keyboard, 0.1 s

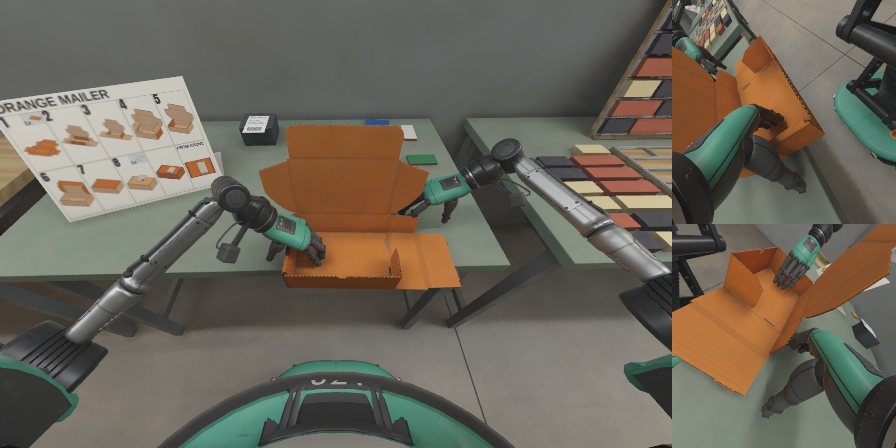R 237 467 376, -11 99 0, -99 -11 -6, 96, tips 15 -12 123, 21 106 124, 4 107 125, -12 107 121, -29 104 102. L -99 476 261, -12 99 1, -99 -12 0, 96, tips 15 12 123, 21 -105 125, 5 -105 125, -13 -107 121, -28 -104 102. Base. Head 0 48. Camera 1339, 0 79 61, 100 0 0

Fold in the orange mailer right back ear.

R> x1 L> f1 middle -2 -2 0
